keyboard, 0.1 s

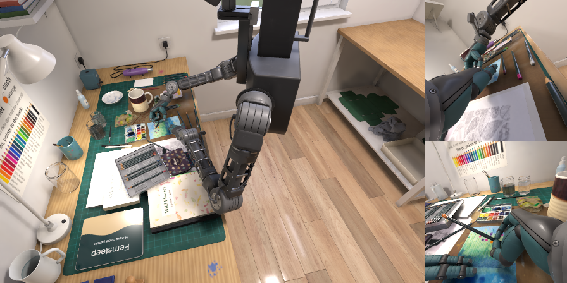R -348 914 963, 12 71 -70, -99 1 -16, 0, tips 18 36 106, 19 53 107, 6 45 62, -10 44 56. L -218 953 875, -14 97 21, 55 26 -80, 21, tips 55 -104 75, 24 -134 107, 4 -147 109, -15 -136 107. Base. Camera 1678, -3 75 67, 100 5 0

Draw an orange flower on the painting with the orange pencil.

R> d1 r1 s1 L> d1 x15
